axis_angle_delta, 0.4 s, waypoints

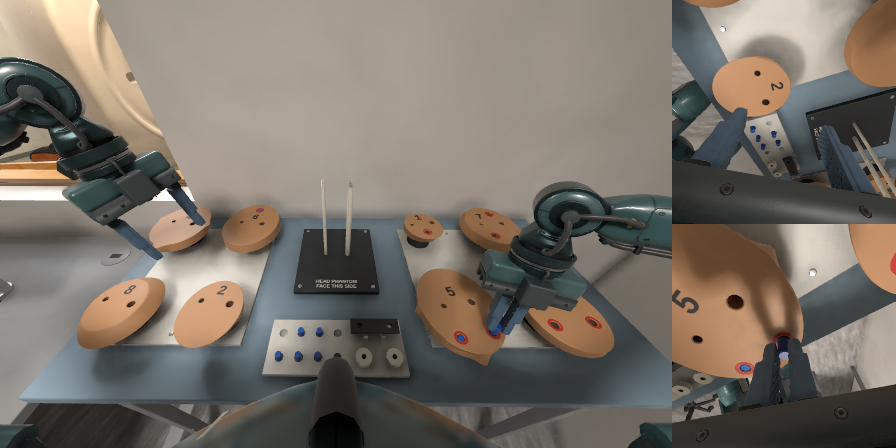R 295 -274 88, -25 9 -97, -34 -94 0, 10. L 386 264 206, 0 -26 -97, 86 -49 13, 70. Base. Head 0 40. Camera 114 0 458, 76 0 -64, 0 -100 0

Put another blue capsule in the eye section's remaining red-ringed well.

right position: 0.0 0.0 -1.2; gripper: 2.5
left position: 0.0 0.0 0.0; rotation: 0.84 -0.41 -0.36 0.1
base: 0.0 0.0 0.0
